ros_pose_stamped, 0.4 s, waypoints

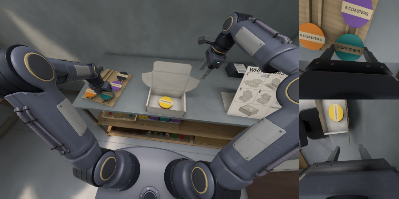R 526 -211 250, 2 15 -99, 100 -7 1, 60. L 462 347 65, 18 -1 -98, -5 -100 0, 89. Base. Head 7 54. Camera 45 9 636, 58 7 -81, 12 -99 0
right_pose: {position: {x: 0.5258, y: -0.2113, z: 0.2503}, orientation: {x: -0.728, y: -0.681, z: -0.060, w: 0.046}}
right_gripper: {position: 0.0603}
left_pose: {position: {x: 0.4623, y: 0.3468, z: 0.0651}, orientation: {x: 0.996, y: -0.026, z: 0.089, w: 0.003}}
left_gripper: {position: 0.0892}
base: {forward: 0.0000, left: 0.0000, turn_left: 0.000}
head: {pan: 0.120, tilt: 0.949}

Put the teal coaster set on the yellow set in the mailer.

right_pose: {position: {x: 0.5260, y: -0.2117, z: 0.2501}, orientation: {x: -0.730, y: -0.679, z: -0.058, w: 0.047}}
left_pose: {position: {x: 0.4662, y: 0.2381, z: 0.1177}, orientation: {x: 0.995, y: -0.026, z: 0.092, w: 0.003}}
left_gripper: {position: 0.0813}
base: {forward: 0.0000, left: -0.0001, turn_left: 0.000}
head: {pan: 0.123, tilt: 0.949}
